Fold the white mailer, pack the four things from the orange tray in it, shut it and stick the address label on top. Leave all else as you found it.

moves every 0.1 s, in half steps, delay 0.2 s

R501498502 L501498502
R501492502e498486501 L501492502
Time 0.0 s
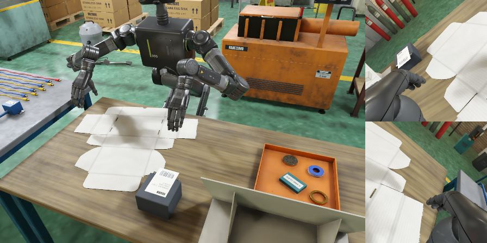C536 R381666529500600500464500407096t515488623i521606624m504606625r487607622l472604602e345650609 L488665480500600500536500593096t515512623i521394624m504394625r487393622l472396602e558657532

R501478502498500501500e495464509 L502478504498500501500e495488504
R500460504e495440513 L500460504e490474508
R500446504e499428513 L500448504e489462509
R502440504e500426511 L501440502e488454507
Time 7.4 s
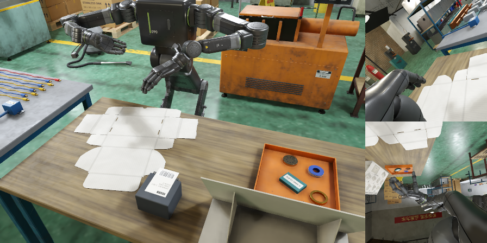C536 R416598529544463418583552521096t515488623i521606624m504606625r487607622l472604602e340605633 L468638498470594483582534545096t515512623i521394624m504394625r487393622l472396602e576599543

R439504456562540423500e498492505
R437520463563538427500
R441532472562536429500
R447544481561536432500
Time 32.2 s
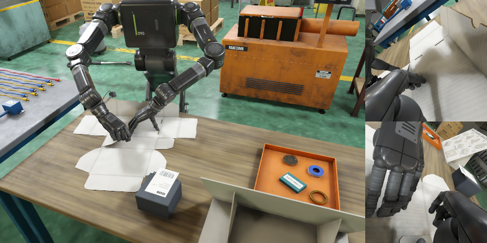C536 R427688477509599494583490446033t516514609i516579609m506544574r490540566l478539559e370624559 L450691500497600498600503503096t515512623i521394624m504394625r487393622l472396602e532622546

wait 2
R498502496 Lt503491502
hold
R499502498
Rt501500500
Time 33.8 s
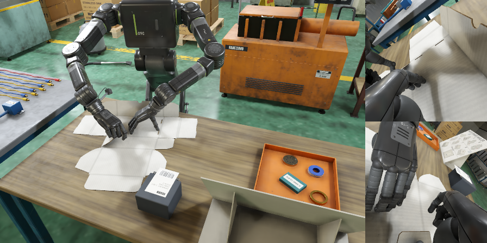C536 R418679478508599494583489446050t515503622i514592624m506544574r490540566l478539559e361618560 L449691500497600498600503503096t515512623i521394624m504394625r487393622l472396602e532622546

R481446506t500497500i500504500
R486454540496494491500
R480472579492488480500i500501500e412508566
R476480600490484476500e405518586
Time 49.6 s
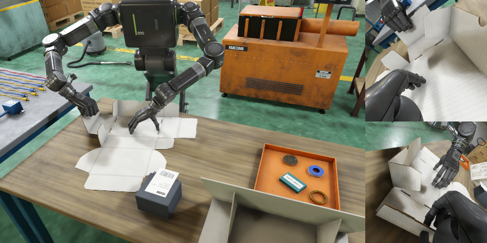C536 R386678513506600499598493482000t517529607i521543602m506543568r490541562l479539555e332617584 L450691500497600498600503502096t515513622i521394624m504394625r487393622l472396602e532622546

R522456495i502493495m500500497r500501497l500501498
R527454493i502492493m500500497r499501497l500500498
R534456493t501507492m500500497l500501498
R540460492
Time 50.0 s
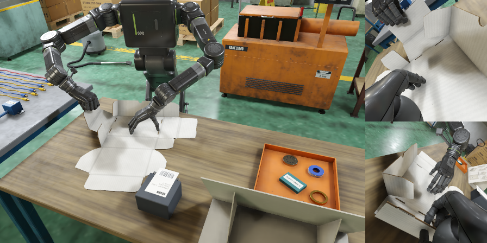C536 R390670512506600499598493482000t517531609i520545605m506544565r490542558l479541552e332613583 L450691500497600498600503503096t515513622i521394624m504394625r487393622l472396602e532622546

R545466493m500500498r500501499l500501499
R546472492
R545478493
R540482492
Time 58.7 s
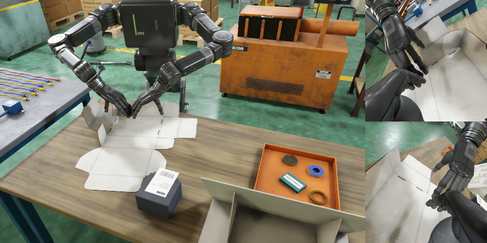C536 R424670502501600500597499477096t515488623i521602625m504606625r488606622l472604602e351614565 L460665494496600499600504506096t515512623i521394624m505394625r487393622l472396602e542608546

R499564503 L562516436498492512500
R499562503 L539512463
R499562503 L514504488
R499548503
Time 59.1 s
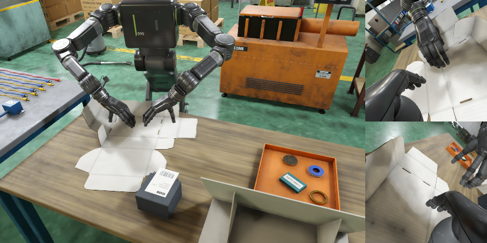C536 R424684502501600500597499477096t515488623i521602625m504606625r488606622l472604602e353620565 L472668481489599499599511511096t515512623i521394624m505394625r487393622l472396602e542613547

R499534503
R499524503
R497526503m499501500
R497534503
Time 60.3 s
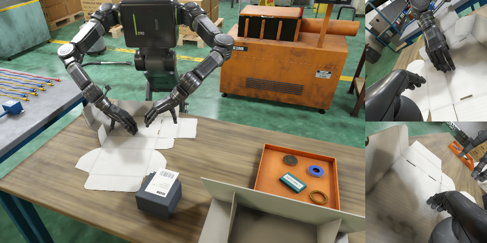C536 R425691502503600498597496477096t515485622i522608623m505604624r488606622l472604602e356625566 L472668482490599498599510511096t515512623i521394624m505394625r487393622l472396602e541613546

L500502494
Rt501506501m495505502 L498504490
Rt500506501m495506502
Rt501507502
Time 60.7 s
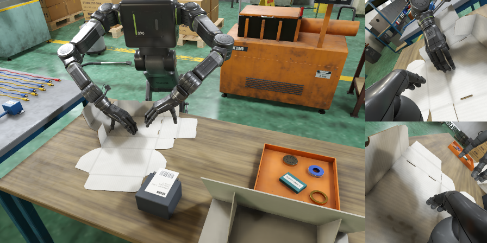C536 R424691502504600497597496478096t515486622i521606624m505605625r488606622l472604602e356625566 L472668482490599498599510511096t515512623i521394624m505394625r487393622l472396602e541613546

Rt501508502
Rt501506501m494505501
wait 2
Rm494505501
hold
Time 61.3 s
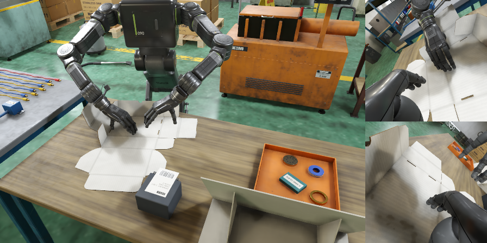C536 R424691502504600497597496478096t515489623i521606624m505607625r488606622l472604602e356625566 L472668481490599498599510511096t515512623i521394624m505394625r487393622l472396602e540613546

Rm493504501
Li499500500m499508500r500502501
Li497500500m499530494r500525500l501510505
Li495500500m501552474r501555484l504540505
Lm502550454r502559458l507562483
Rm493505501 Li497500500m501529458r502536446l506551456
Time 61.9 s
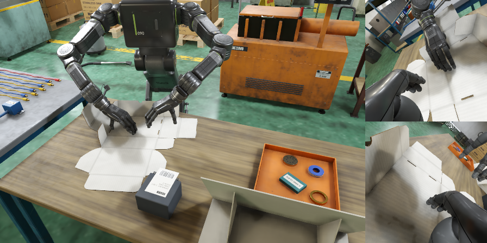C536 R424691502504600497597496478096t515489622i521606624m505606625r488606622l472604602e356625566 L472668481490599498599510511086t515512623i518395624m505428617r488423620l473412609e540613546

Lm501509477r501511463l503523457
Lm501502493l500502475
Lm500500498l500499494
Lr501500499l501500498
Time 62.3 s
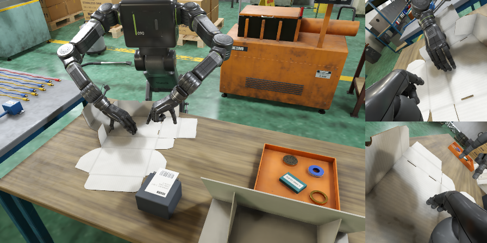C536 R424691502504600497597495478096t515488622i521606624m504606626r488606622l472604602e356625566 L472668481490599498599510511071t515512622i515395624m506457576r490460567l479462563e540613546

Rm492505500 Lm500500499l501500498
Lr500500499
hold
L500502496l500499499
Rm496501501
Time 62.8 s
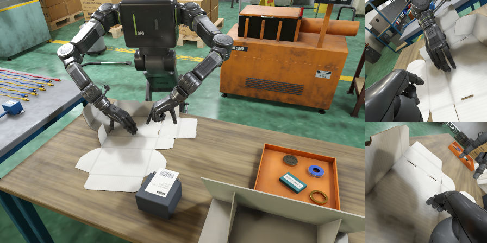C536 R424691502503600498597496478096t515488622i521606624m502609625r488606622l472604602e356625566 L472668481490599498599510511071t515512623i515395624m506457574r490460566l479462560e540613546

hold
Rm497500502
Rm497499502
Rm498499502
Rm498498502
hold
Rm498497502
Rm498497502
Rm499496502
Rt500505501
Rm499495503
Rt499506502
Rm499494503
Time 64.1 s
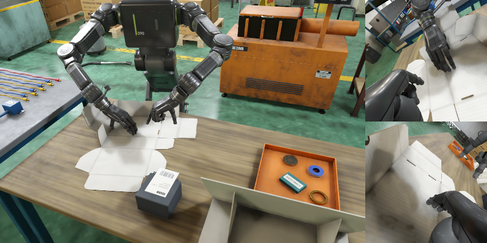C536 R424691501504600497597496477096t516487622i521606624m503608625r488606622l472604602e356625566 L472668481490599498599510511071t515512623i515395624m506457574r490460566l479461560e540613546

Rm499494503
Rm499494503
Rt498507502
hold
Rt498507501
Rm500494502
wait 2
Rm500492503
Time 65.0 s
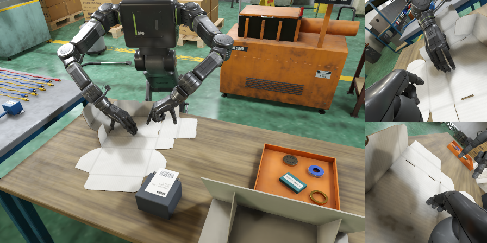C536 R424691501503600497597496477096t516487622i521606624m504608625r488606622l472604602e356625566 L472668481490599498599510511071t515512623i515395624m506457574r490460566l479461560e540613546

hold
Rm499491503
Rt497506501
hold
Rm499490503
hold
Rt497507502m500490504
Rm500489504
hold
Rt497508502
hold
Lt500496502i500505502
Lt500487502i500511502
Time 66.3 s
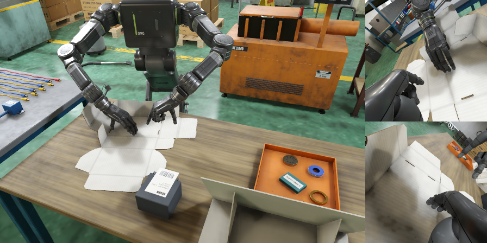C536 R425691501504600497597495477096t515486622i521606624m504607625r488606622l472604602e356625566 L472668481490599498599510511071t515512623i515395624m506457574r490460566l479461560e540613546

Rt496507501 Lt500484500i500515499
Lt500487497i500512496
Lt500491492i500510490
Lt500489485i500508489
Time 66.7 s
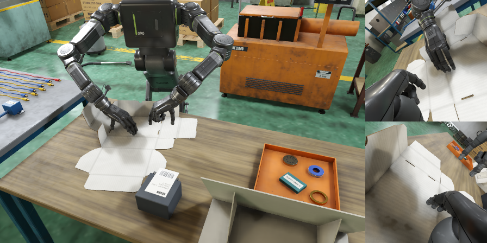C536 R425691501504600497597496477096t515487622i521606624m504607625r488606622l472604602e356625566 L472668481490599498599510511047t515496623i515411624m506457574r490460566l479461560e540613546

Rm500489502 Li500504492
Rt496507501 Lt500496492i500503493
Rm500488502 Lt499498500i500503498m500500499
Lt500501500i500500499m500499500
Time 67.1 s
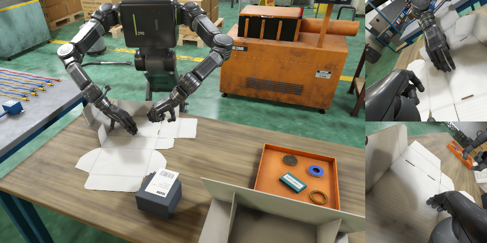C536 R425691501504600497597496476096t515487622i521606624m504608625r488606622l472604602e356625566 L472668481490599498599510511032t516485609i515419612m506457574r490460566l479461560e540613546

Lt500500499i500500498m500499500
L507504484500488500500i500500498m500500501
Rm501487503 L515506468500472500500
Rm501487504 L521508457501464502500
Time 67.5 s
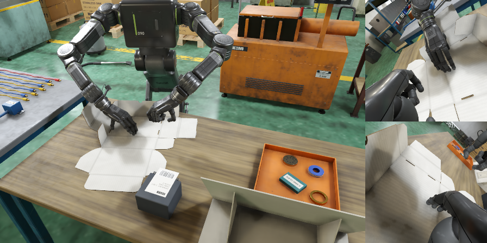C536 R425691501503600497597496476096t515487622i521606624m504608624r488606622l472604602e356625566 L473668480490599498598510514032t515485608i516421609m506456574r490460566l479461560e541613546

L522508454501464502500e504490500
L521534466500474500500m500500499
R495540509m500486503 L515566483499488498500
Rm500486503 L511596495
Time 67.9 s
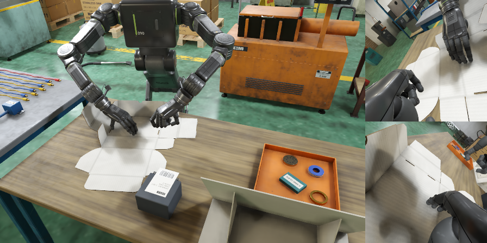C536 R425691501504600497597496476096t515487622i521606624m504608625r488606622l472604602e356625566 L477671472490599496592511537031t515485608i516421609m506456575r490460566l479461560e541612547

L511594495500500500500
L509582496
L505560496
Rm501486504 L499540498
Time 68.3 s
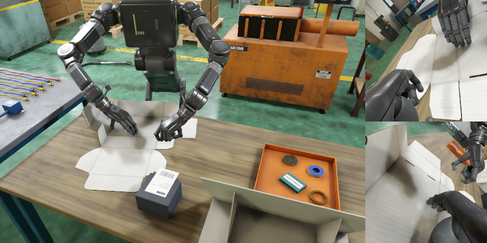C536 R425691501504600497597496476096t515486622i521606624m504607625r488606622l472604602e356625566 L480689472490599496592511538031t515485608i516421609m506456574r490460566l479461560e536623548

L497528499
L497516497
L495512498
Rm501485503 L485510500t500501501
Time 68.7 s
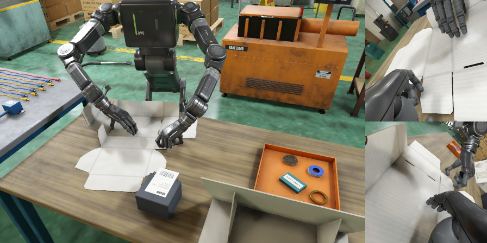C536 R425691501504600497597495476096t515487622i521606624m504607626r488606622l472604602e356625566 L480695472490599496592511538031t515485607i516421609m506456574r490460566l479461560e533626548

L470510501
L473510502e491498495
Lt502500501
L487506501t503499501
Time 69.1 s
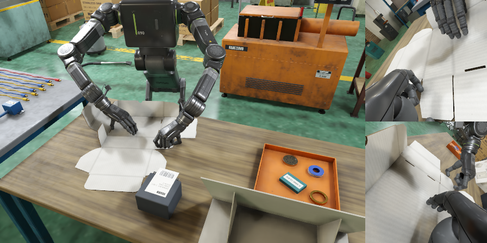C536 R425691501504600497597495476096t515486622i521606624m504607625r488606622l472604602e356625566 L477694472491599495592510538033t513487608i516421609m506456574r490460566l479461560e532625547

L489496500
L489488500t504498501
L491480499t505498500
Rm500485502 L489474500t505497499
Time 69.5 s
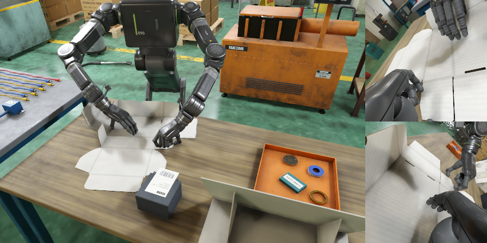C536 R425691501504600497597495476096t515486622i521606624m504607625r488606622l472604602e356625566 L477693472491600496592510538034t513488610i516421609m506456574r490460566l479461560e533624547

L486472502t505496499
L479468502t505496498
L474466504t506496498
L467466505t506495498
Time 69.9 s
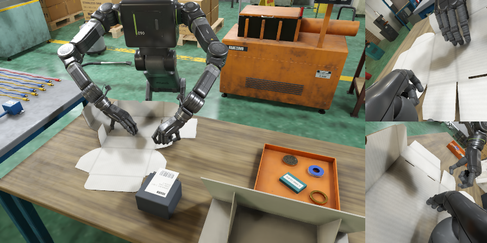C536 R425691501504600497597496476096t515485622i521606624m504606625r488606622l472604602e356625566 L476688472491599495592510538034t514488610i516421609m506456574r490460566l479461560e535621547

Rm501486503 L459468506t506495498
L448472506
L438476508
Rm501486504 L432488508e475486486
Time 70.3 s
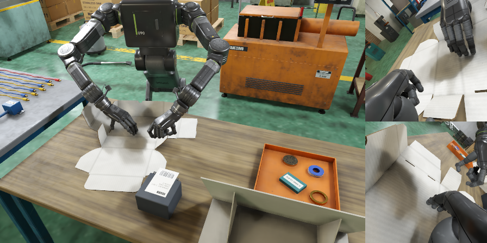C536 R425691501504600497597496476096t515485622i521606624m504606625r488606622l472604602e356625566 L470679472491599495592511538031t516485607i516421609m506456574r490460566l479461560e536617545

L430500509
L432514508
L432526508t502502502
Rm501484503 L437530504t500502502
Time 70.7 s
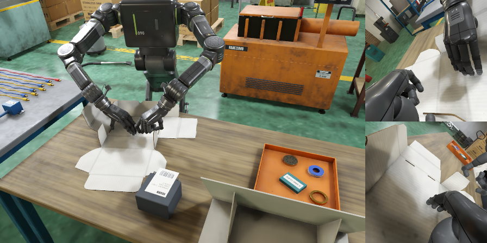C536 R425691501504600497597495476096t515486622i521606624m504607625r488606622l472604602e356625566 L455678474491600496592510538028t519482607i516421609m506456574r490460566l479461560e529615542

L444536506t499502501
L454544504t498502501
L466546501t498502500
L480534499t498502500
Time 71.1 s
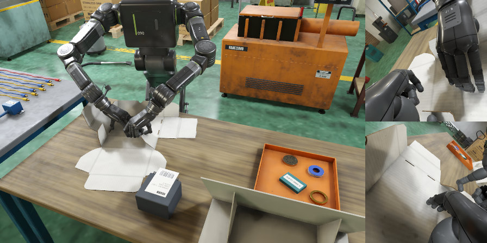C536 R425691501504600497597495476096t515486622i521606624m504607625r488606622l472604602e356625566 L445684475490599496592510538031t518484608i516421609m506456574r490460566l479461560e519620542

Lt498501500
Rm501484503 L501504497t498501500
Lt498500500
hold
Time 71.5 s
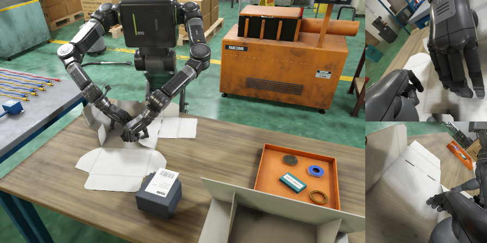C536 R425691501504600497597496476096t515486622i521606624m504607625r488606622l472604602e356625566 L442688476490599496592511538032t516486608i516421609m506456574r490460566l479461560e516622542

hold
hold
Rm501483503 L501504497
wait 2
Lt501499500
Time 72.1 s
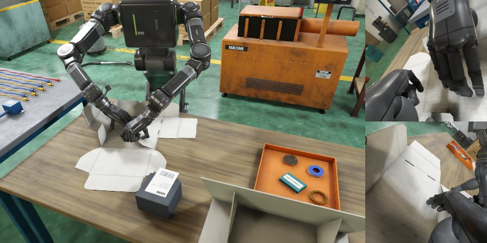C536 R425691501504600497597495476096t515486622i521606624m504607625r488606622l472604602e356625566 L442689476490599496592511538032t515486608i516421609m506456574r490460566l479461560e516622542

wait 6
Lt500501500
hold
hold
Rm500482502
Rt497507501
hold
hold
Rm501482503
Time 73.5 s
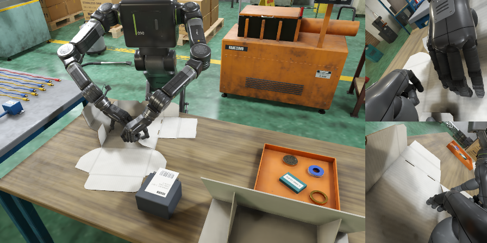C536 R425691501504600497597496477096t515486622i521606624m504607625r488606622l472604602e356625566 L442689476490599496592511538032t516486608i516421609m506456574r490460566l479461560e516622542

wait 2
Rt497508501
hold
Lt500499500
Rm501482504
Rm501481504
Rt497507502
hold
Rm500481503
Lt500501500
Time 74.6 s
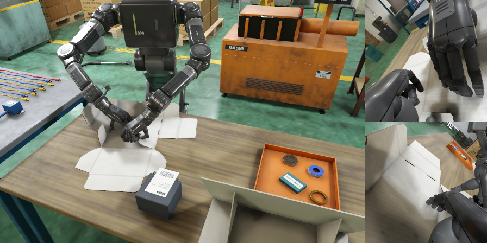C536 R425691501504600497597495476096t515485621i521606624m504607625r488606622l472604602e356625566 L442689476490599496592511538031t516485608i516421609m506456574r490460566l479461560e516622542

hold
hold
Lt500500501
Rm501483503
hold
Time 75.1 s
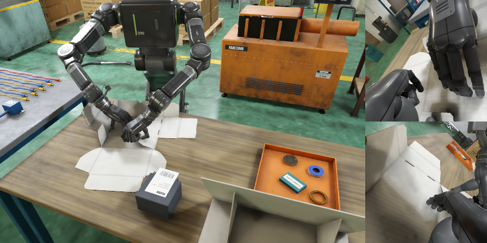C536 R425691501504600497597495477096t515485622i521606624m504606625r488606622l472604602e356625566 L442689476490599496592511538032t516486608i516421609m506456574r490460566l479461560e516622542

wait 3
Rm501483502
Lt501500499
hold
Rm500484503
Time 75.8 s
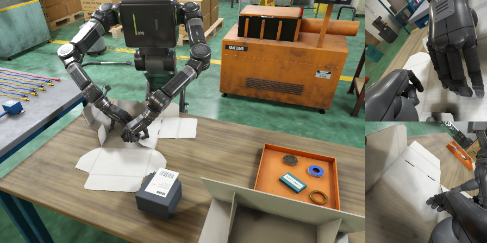C536 R425691501504600497597495476096t515485622i521606624m504606625r488606622l472604602e356625566 L442689476490599496592511538032t516486609i516421609m506456574r490460566l479461560e516622542

hold
hold
L526468496t499503503i500498503e533474495
Rt497507501 L551440492t499509511i500492511e561458495
Rm501483503 L561438490t499512515i500490515
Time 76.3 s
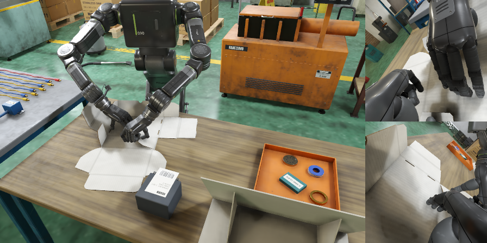C536 R425691501504600497597496477096t515486622i521606624m504606625r488606622l472604602e356625566 L443688476490599496592511538032t516486608i516421609m506456574r490460566l479461560e518621542

L552458494t500515512i500486511
L534452493t501510506i500492505
L518446501501502502500i500494501
L521456537497506510500t500502500
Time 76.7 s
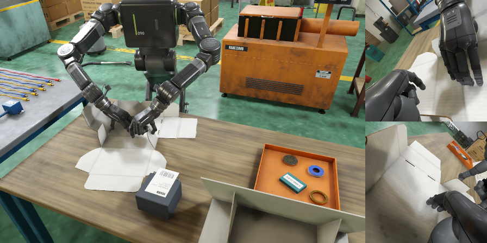C536 R425691501504600497597496477096t515486622i521606624m504607625r488606622l472604602e356625566 L454677475490599495592511538055t515501624i515405625m506456574r490460566l479461560e529614542

L536472574497512519500t499501500e601502541
Rt497506501 L544480592497516525500e610514557
L544482597496516528500e600520565
L542484597496516528500e592524573
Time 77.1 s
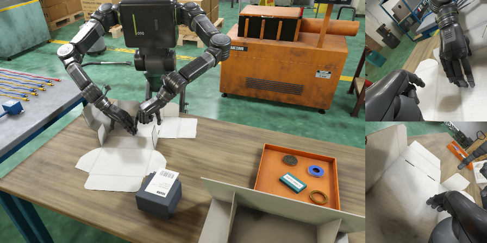C536 R425691501504600497597496477096t516486622i521606624m504607625r488606622l472604602e356625566 L460668485481598494593520532061t515505625i515402625m506456574r490460566l479461560e547613550

L541484596495516526500e583524576
L541484596495518526500e575524579
L541482596496518528500e568520582
L540484594496516528500e560514584
